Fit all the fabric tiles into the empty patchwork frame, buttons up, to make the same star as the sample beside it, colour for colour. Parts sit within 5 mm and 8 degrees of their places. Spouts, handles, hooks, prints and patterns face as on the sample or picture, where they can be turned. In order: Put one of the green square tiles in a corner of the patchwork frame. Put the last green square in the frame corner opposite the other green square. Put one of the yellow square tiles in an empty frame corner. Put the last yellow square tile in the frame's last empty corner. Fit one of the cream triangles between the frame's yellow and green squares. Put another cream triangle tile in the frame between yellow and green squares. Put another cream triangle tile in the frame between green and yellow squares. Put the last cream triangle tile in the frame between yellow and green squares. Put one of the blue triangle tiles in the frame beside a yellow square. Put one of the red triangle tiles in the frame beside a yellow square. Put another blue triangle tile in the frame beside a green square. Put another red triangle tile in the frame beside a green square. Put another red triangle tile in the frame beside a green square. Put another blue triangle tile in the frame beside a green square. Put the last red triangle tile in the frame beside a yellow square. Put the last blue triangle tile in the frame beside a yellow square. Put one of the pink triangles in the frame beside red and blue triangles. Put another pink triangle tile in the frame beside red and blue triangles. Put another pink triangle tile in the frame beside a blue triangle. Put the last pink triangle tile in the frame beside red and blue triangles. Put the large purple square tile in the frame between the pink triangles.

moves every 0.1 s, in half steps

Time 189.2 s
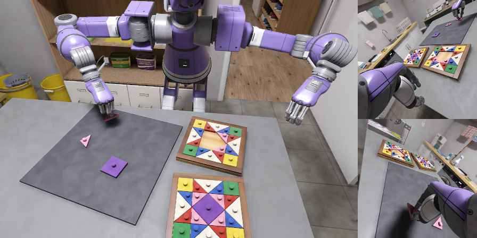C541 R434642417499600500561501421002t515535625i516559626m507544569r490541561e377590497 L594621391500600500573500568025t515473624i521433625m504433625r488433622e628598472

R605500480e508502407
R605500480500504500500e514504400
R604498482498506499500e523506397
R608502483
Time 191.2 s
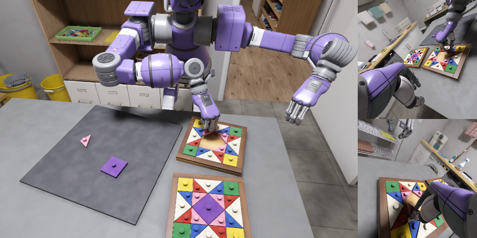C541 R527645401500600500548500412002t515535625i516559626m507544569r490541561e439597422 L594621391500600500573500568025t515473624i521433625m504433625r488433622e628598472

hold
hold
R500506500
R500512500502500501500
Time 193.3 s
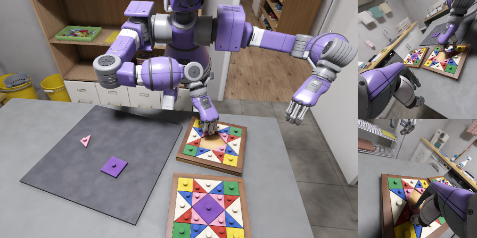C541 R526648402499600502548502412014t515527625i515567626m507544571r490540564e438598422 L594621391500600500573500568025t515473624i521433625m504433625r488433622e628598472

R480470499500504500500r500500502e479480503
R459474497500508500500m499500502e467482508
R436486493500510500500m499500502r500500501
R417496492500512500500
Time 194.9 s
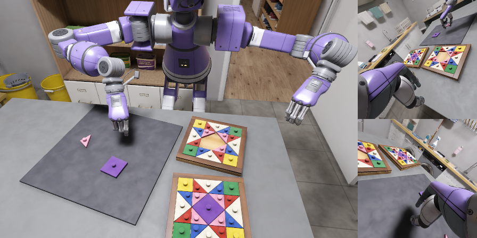C541 R448642394501600500519500402014t515527624i515567626m506544574r490540566e384593466 L594621391500600500573500568025t515473624i521433625m504433625r488433622e628598472

R390500491499512502500
R395500491499512502500
R401502490500512500500
R411504493500510500500
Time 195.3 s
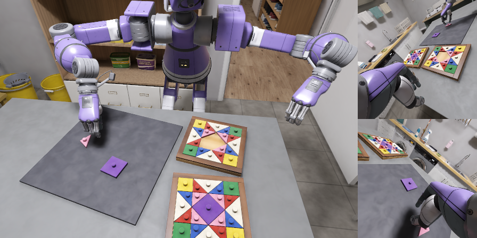C541 R425643392500600500510500401014t515527624i515567626m506544574r490540566e380592479 L594621391500600500573500568025t515473624i521433625m504433625r488433622e628598472

R429510495499510502500
R447516496499510502500
R468518496500506500500
R484518498500504500500
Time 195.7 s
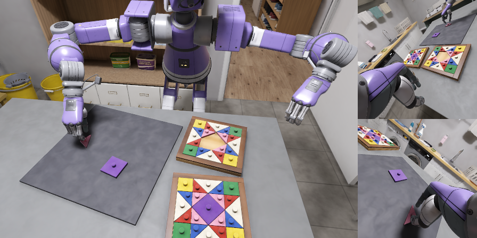C541 R413645391500600500505500400014t515527624i515567626m506544574r490540566e379592483 L594621391500600500573500568025t515473624i521433625m504433625r488433622e628598472

R494510500
R498502499
R500500500
hold
R500502500t500502500i500495499
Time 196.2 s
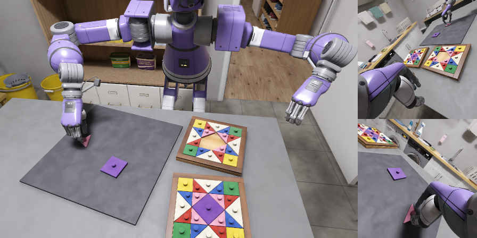C541 R412647391500600500503500400014t515527624i515567626m506544574r490540566e379593484 L594621391500600500573500568025t515473624i521433625m504433625r488433622e628598472

R500510500t500504500i501493499
R499520502
R499520502t500504500i500496500
R500512500t500503500i500497500e501498496
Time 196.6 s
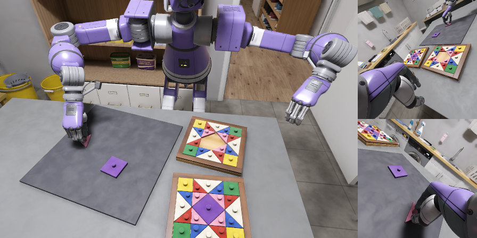C541 R412650391500600500503500400007t515531624i516561625m506544574r490540566e379593484 L594621391500600500573500568025t515473624i521433625m504433625r488433622e628598472

R501506498t500503500i500497500e502496494
Rt500503500i501496500e501498496
Rt500499500i501496500
Rt500501500i500499500
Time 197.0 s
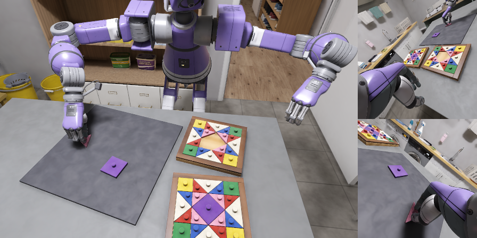C541 R412651391500600500503500400004t515532624i516558626m506544574r490540566e379593483 L594621391500600500573500568025t515473624i521433625m504433625r488433622e628598472

Rt500505499i500497499m500500498r500500498
Ri500498499m500500497r500500497
Rt500506499i500497499
R500498500m500500497r500500497
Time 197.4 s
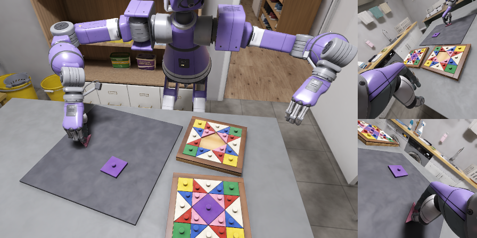C541 R412651391500600500503500400003t515533624i516558625m506544571r490540563e379593483 L594621391500600500573500568025t515473624i521433625m504433625r488433622e628598472

R502484501t501505499i501496499m500500497r500501498
R506468500500498500500r500501498
R521462499500496500500
R538462498500492500500
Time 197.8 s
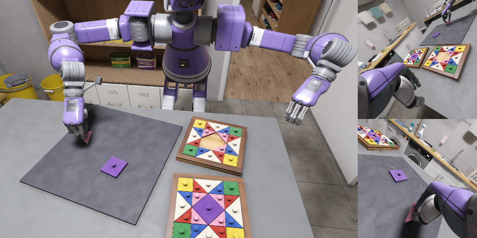C541 R415644391500600500505500400003t515534624i516558626m506544569r490541561e379592483 L594621391500600500573500568025t515473624i521433625m504433625r488433622e628598472

R561476496500490500500
R578492494500490500500
R592500496500490500500e513498450
R603500494500488500500
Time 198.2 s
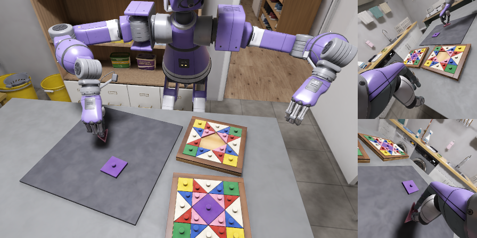C541 R433642390500600500514500401003t515534624i516558626m506544569r490541561e381592475 L594621391500600500573500568025t515473624i521433625m504433625r488433622e628598472

R603498494500488500500
R603500494501488498500
R603500492501488498500
R603500494500490500500e540502428
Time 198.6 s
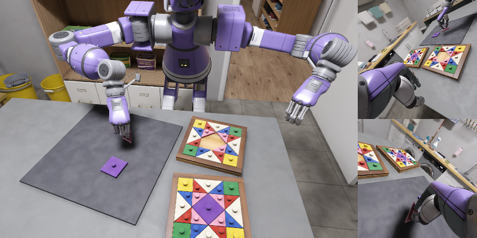C541 R453642389500600500521500402003t515534624i516558626m506544569r490541561e388593460 L594621391500600500573500568025t515473624i521433625m504433625r488433622e628598472

R603500494500490500500e546498427
R601500494500488500500e552500429
R605500495500488500500
R605500493500488500500
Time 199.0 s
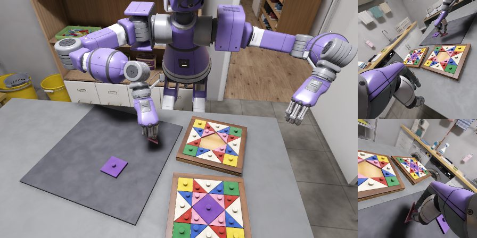C541 R479642388500600500531500405003t515534624i516558626m506544569r490541561e400593444 L594621391500600500573500568025t515473624i521433625m504433625r488433622e628598472

R603500492498488499500
R603500494498490499500e576502442
R605500495500490500500e577494446
R603500494501488498500
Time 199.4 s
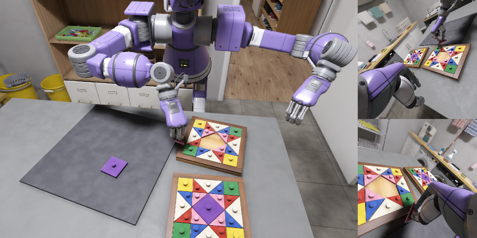C541 R501642387500600500538500408003t515534624i516558626m506544569r490541561e416594431 L594621391500600500573500568025t515473624i521433625m504433625r488433622e628598472

R597500495501488498500
R586500496498488499500
R569504498498490499500
R551508497500492500500
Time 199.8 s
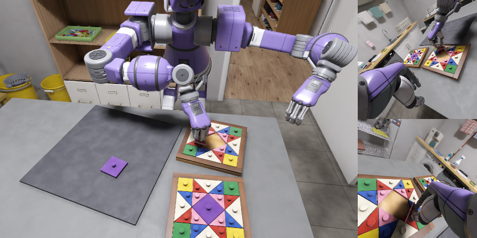C541 R519643386500600500546500411003t515534624i516558626m506544569r490541561e432595424 L594621391500600500573500568025t515473624i521433625m504433625r488433622e628598472

R532512498500494500500
R515514500500496500500
R504510499
hold
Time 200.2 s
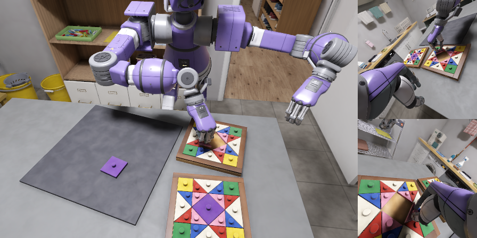C541 R522645386500600500548500412003t515534624i516558626m506544569r490541561e436597423 L594621391500600500573500568025t515473624i521433625m504433625r488433622e628598472

hold
hold
R502504499
R502510499500498500500e504496499
R502514499
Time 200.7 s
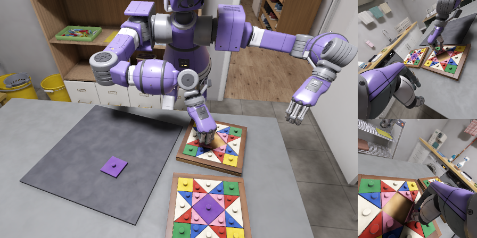C541 R522646386500600500549500413003t515534624i516558626m506544569r490541561e436597423 L594621391500600500573500568025t515473624i521433625m504433625r488433622e628598472

R501514498
R496512499
R494506498
R496502499
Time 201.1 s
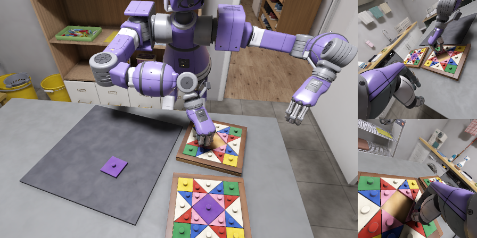C541 R522648385500600500549500413003t515534624i516558626m506544569r490541561e435598423 L594621391500600500573500568025t515473624i521433625m504433625r488433622e628598472

hold
R500500500
hold
Rt501503499i500497499
R500502500t500501500i500499500
Rt500499500i500501500
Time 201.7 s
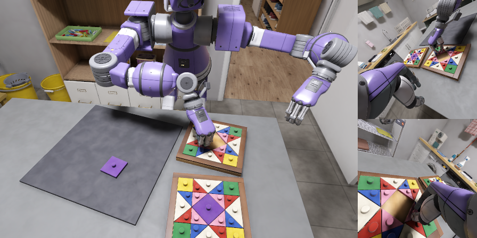C541 R521649385500600500549500413003t516533624i516558626m506544569r490541561e435598423 L594621391500600500573500568025t515473624i521433625m504433625r488433622e628598472

Rt500499500i500501500
Rt500498500i500502500
Rt500497500i500503500
Rt500495500i499507500m500500501r500500501
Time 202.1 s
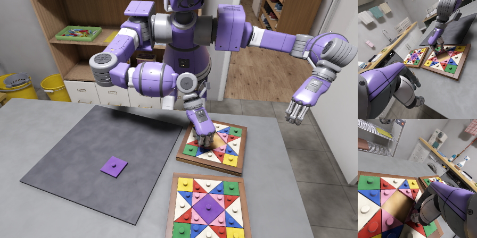C541 R521649385500600500549500413007t515530625i516561626m506544569r490541561e435598423 L594621391500600500573500568025t515473624i521433625m504433625r488433622e628598472

Ri499507500m500500502r500499503
R498498499m500499504r500499504
R498486499
R494474498m500500502r500500502
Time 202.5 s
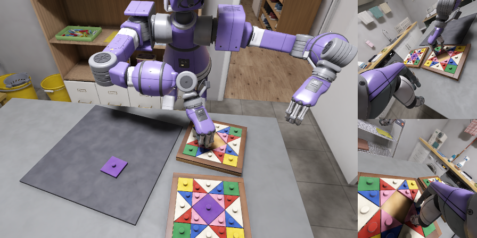C541 R521647385500600500549500413013t515527625i515567626m506543572r490540565e435597423 L594621391500600500573500568025t515473624i521433625m504433625r488433622e628598472

R479472494m500500502
R462476488r500500501
R439486482
R421496477500498500500
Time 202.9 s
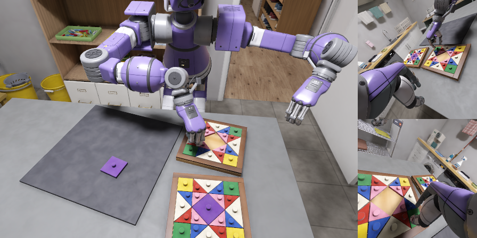C541 R511642382500600500549500413013t515527625i515567626m506543574r490540566e428595425 L594621391500600500573500568025t515473624i521433625m504433625r488433622e628598472

R408500473e432494531
R396500470e426492538
R394500470e431498542
R396500470e439498542
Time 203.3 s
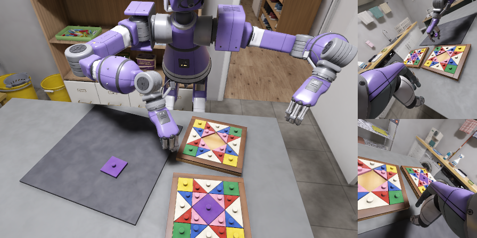C541 R489642375500600500550500413014t515527625i515567626m506543574r490540566e413594433 L594621391500600500573500568025t515473624i521433625m504433625r488433622e628598472

R394500470500498500500e445496541
R396502472e449500542
R396500470e456500540
R398500471e466496532
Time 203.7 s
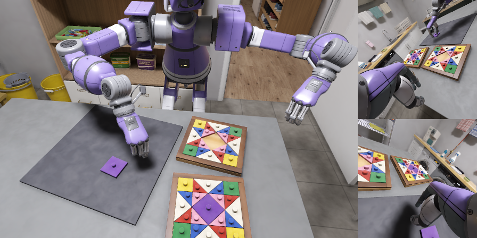C541 R466643369500600500550500414014t515527625i515567626m506543574r490540566e401594442 L594621391500600500573500568025t515473624i521433625m504433625r488433622e628598472

R404500472
R412504474500498500500
R431512479
R450518487
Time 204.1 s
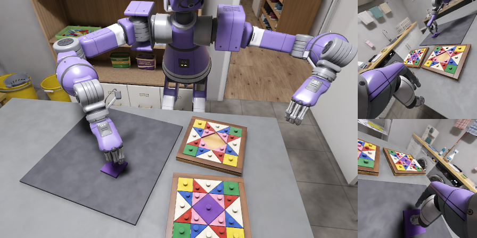C541 R448644364500600500551500414014t515527625i515567626m506543574r490540566e397595447 L594621391500600500573500568025t515473624i521433625m504433625r488433622e628598472

R467518491
R483516495
R494510498
hold
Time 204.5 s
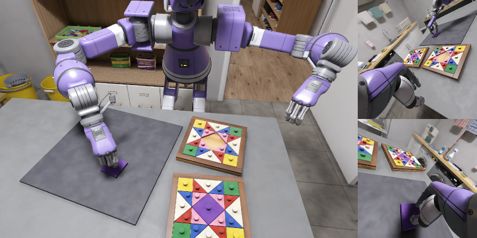C541 R445647363500600500551500414014t515527625i515567626m506543574r490540566e396596448 L594621391500600500573500568025t515473624i521433625m504433625r488433622e628598472

hold
R500510500t500504500i500496500
R500520500t500506500i500494500
R500520500i500494500
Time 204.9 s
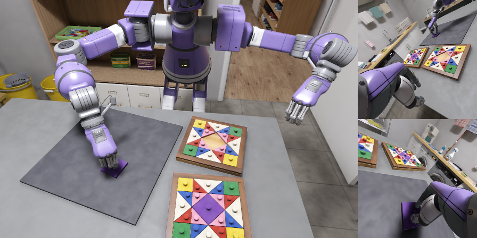C541 R445650363500600500551500414007t515531625i515563626m506543574r490540566e396597448 L594621391500600500573500568025t515473624i521433625m504433625r488433622e628598472

R500514500t499505500i500493500
Rt500505500i501493500
Rt500505500i501493500
R500502500t501503499i501496499
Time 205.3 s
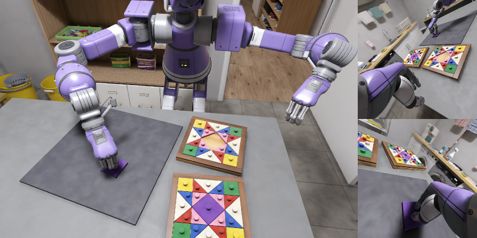C541 R445650363500600500551500414002t515534625i516559627m506543574r490540566e396598448 L594621391500600500573500568025t515473624i521433625m504433625r488433622e628598472

Rt501505498i501494497m500500498r500500498
Ri501494497m500500497r500500497
Rt500505498m500500497
Rm500500497r500500497
R500498500
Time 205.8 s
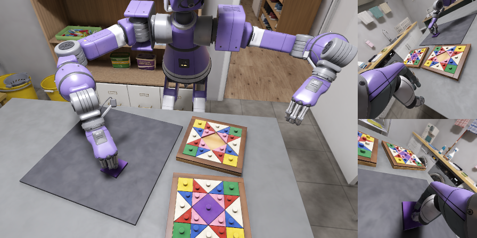C541 R445651363500600500551500414002t515534624i516558626m506544571r490540563e396598448 L594621391500600500573500568025t515473624i521433625m504433625r488433622e628598472

R502484501m500500497r500501498
R506468502500502500500
R519460507500508500500
R538460512500514500500
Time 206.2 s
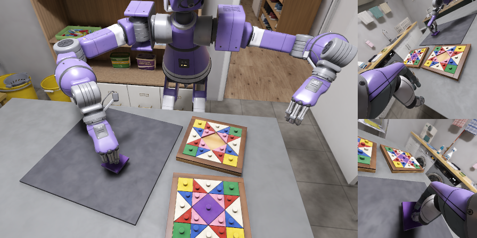C541 R448644364500600500548500412002t515534624i516558626m506544568r490541561e396596448 L594621391500600500573500568025t515473624i521433625m504433625r488433622e628598472

R561474518500516500500e510480486
R579492523500518500500e518486478
R594500529500518500500e527494470
R603500532500518500500e535498464
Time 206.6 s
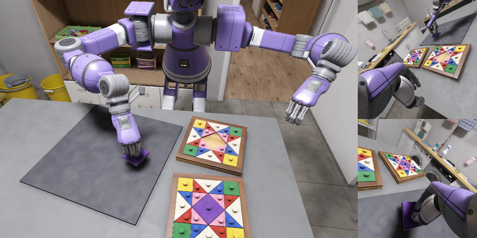C541 R463642369500600500537500407002t515534624i516558626m506544568r490541561e400593444 L594621391500600500573500568025t515473624i521433625m504433625r488433622e628598472

R603500532500520500500
R603500532500520500500
R605500534500520500500
R603500532500518500500e576498450
